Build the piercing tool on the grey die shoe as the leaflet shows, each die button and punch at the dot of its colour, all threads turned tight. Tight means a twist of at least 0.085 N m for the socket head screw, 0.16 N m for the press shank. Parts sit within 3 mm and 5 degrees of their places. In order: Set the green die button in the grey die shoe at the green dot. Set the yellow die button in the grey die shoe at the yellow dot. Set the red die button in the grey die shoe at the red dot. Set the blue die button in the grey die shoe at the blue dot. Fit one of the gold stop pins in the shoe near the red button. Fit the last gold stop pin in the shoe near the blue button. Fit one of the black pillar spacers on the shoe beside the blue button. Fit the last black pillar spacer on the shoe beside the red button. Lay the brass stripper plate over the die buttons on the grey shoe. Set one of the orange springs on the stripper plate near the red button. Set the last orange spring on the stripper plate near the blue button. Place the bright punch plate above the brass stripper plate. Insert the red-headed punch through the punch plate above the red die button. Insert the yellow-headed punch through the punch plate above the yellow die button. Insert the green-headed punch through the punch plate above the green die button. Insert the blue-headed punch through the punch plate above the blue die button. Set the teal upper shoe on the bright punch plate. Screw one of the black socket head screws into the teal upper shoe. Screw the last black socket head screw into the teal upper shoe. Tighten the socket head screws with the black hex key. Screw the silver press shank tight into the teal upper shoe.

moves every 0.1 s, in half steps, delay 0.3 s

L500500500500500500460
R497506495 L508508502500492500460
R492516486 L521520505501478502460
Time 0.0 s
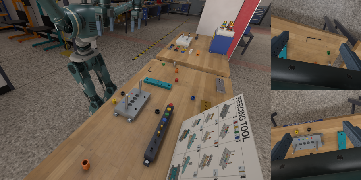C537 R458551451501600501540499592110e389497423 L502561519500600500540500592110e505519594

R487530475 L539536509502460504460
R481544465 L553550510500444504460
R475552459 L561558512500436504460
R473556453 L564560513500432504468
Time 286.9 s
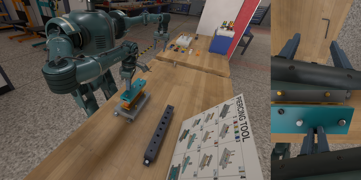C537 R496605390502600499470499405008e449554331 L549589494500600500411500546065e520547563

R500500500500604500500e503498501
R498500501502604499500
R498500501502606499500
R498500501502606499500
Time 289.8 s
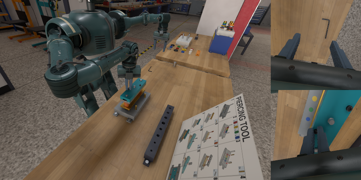C537 R496605390502600498599498512008e449558331 L549589494500600500411500546065e520547563

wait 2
R501482502498496501500
R507466508498490501500
R522466529500478500500
R536478551501468502540e560484531
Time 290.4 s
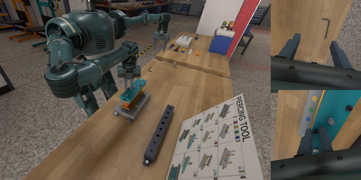C537 R496605390502600498599498512016e449558331 L549589494500600500411500546065e520547563

R549490566501464502540e574490544
R556498574500464500540e577496554
R558502578500462500540e577498563
R556502579500462500540e569500565
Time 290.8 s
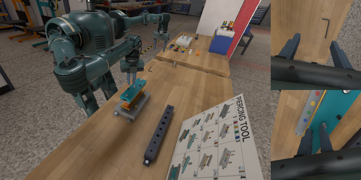C537 R500599396501600498596499527018e457554335 L548589494500600500411500546065e520547563

R558502578502462499540e565498570 Le500504500
R557504576502462499540
R552510572500462500540
R549508565500464500537
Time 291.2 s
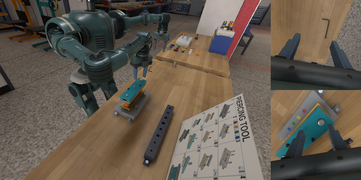C537 R512599413500600498585501552054e474554348 L549589494500600500411500546065e520546563

R535514547502472499500
R521516527502480499500
R510510510
R504504503
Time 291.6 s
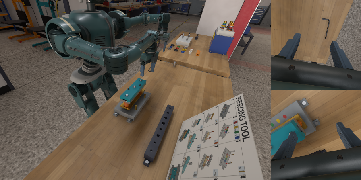C537 R524600429500600499567501574090e485554364 L549589494500600500411500546065e520547563

hold
R498500501500500500500
hold
hold
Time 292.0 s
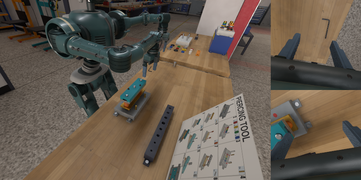C537 R527602433500600500560500580109e487555368 L549589494500600500411500546065e520547563

B500501501
B499505504
B498511508
R501500502 B497516512
B496521516
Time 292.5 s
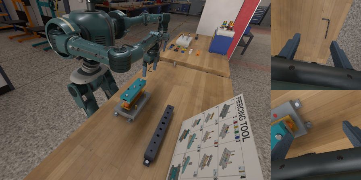C537 R526602433500600500560500580109e487555368 L549589494500600500411500546065e520547563

B496525520
B495529523
B494532525
B493535527
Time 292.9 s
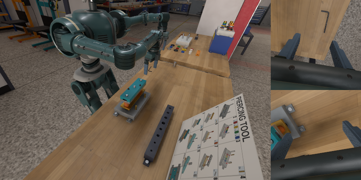C537 R529602442500600500557500582109e492555376 L549589505500600500410500543065e518547572

B494535527
B494536528
B493536528
B493535527
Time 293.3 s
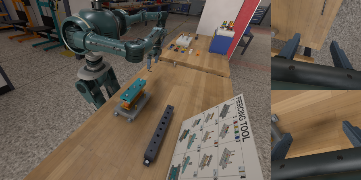C537 R534602463500600500551500586109e502555394 L549589526500600500407500536065e513547591

B494533526
B495529523
B495526520
B496521517
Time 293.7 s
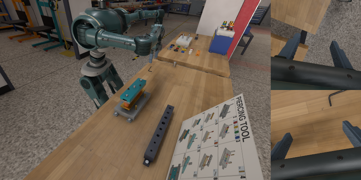C537 R538602487500600500544500590109e512555415 L548589551500600500404500528065e506547613

B497516513
B498511509
B499506505
hold
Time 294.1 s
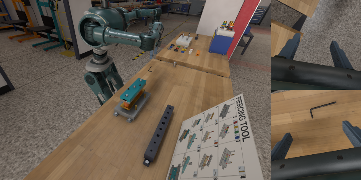C537 R539602504500600499538501593109e518555431 L545589570500600500402500522065e500547629

hold
hold
hold
hold
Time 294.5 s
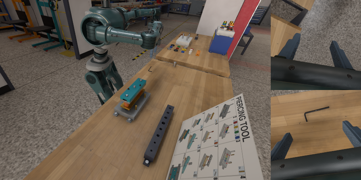C537 R539602509500600499536501593109e519555436 L544589575500600500402500520065e498547633

R500520500
R501542502
R499566503
R500582504
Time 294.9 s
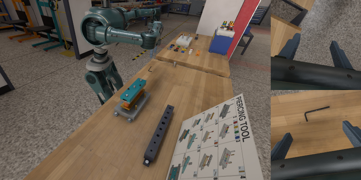C537 R540602509500600500536500593109e519555436 L544589574500600500402500520065e498547633

R500588504
R499586503
R500570500500498500500e495528503
R500548500
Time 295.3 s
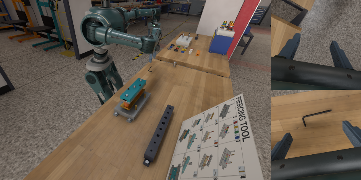C537 R540615510500600500536500593109e519562436 L544589574500600500402500520065e498547633

R500524500
R500508500
hold
hold
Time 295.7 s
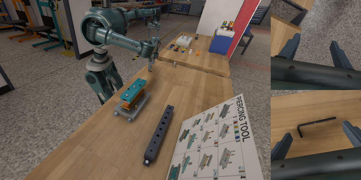C537 R540631510500600500536501593109e517569438 L544589574500600500402500520065e498547633

R500502500
R498506501
R496510502
R495510503
R496512502
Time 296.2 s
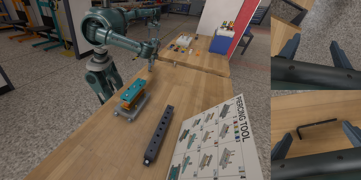C537 R540632510500600500536500593109e517569438 L544589574500600500402500520065e498547633

R498512501502500499500
R500510500
R500508500
R500506500
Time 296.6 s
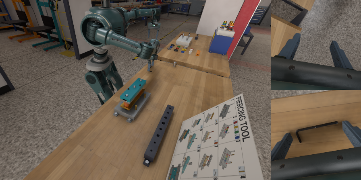C537 R539634511500600500536500593109e517571438 L544589574500600500402500520065e498547633

R500504500
R500504500
R500504500500500500475
R500500500
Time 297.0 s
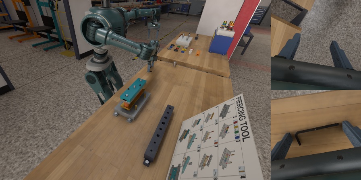C537 R539636511500600501536499593109e517572438 L544589574500600500402500520065e498547633

hold
hold
hold
hold
hold
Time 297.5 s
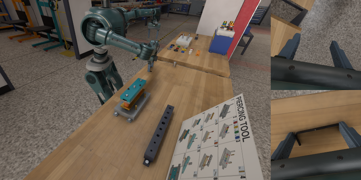C537 R539636511500600500536500593094e517572438 L544589574500600500402500520065e498547633

R500488500501492502500
R500476500500480504500
R501472497500460509500
R502476495502440512500
R502478492501432515500
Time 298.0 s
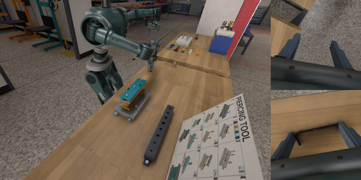C537 R539635511500600501534500594093e517572438 L544589574500600500402500520065e498547633

R505478488499428514500
R506478486496428514500
R507478483495428512500
R507478483494428510500e507470517
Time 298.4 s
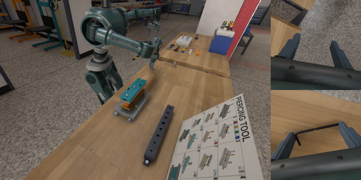C537 R539629509491600500494500600093e518568438 L544589574500600500402500520065e498547633

R508478482492428511500
R510476481491428509500
R512476480490428507500
R515476478489426506500
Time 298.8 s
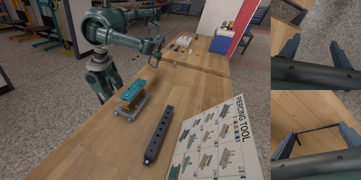C537 R540625506485598489443500582093e519564442 L544589574500600500402500520065e498547633

R516476480490426503500
R516474480489428501500
R516474480489428501500e502462495
R518474479488428502500
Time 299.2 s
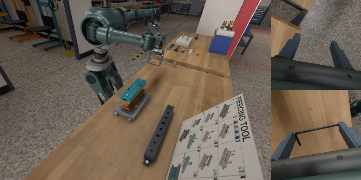C537 R543620502489596475409500541093e520559445 L544589574500600500402500520065e498547633

R520470478488428499500
R520470478487428498500
R521470480488430495500
R524468480486428491500
